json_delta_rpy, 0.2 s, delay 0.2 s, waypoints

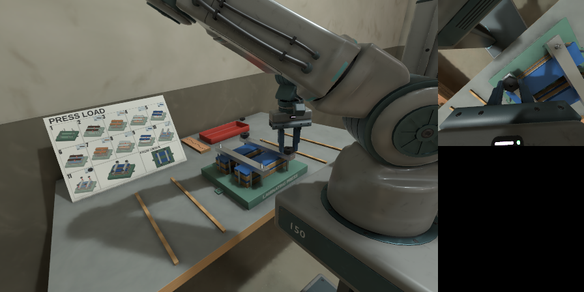R -48 -276 115, 0 0 -100, 85 -52 0, 32. Base. Camera 416 104 404, -45 -79 -42, -84 53 -10

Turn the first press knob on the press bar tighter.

{"arm": {"position": {"x": 0.1, "y": 0.2, "z": -0.1}, "rotation": {"roll": 0.0, "pitch": 0.0, "yaw": -2.1}, "grip": 0.39}, "base": {"forward": 0.6, "left": -0.1, "turn_left": 0.0}}
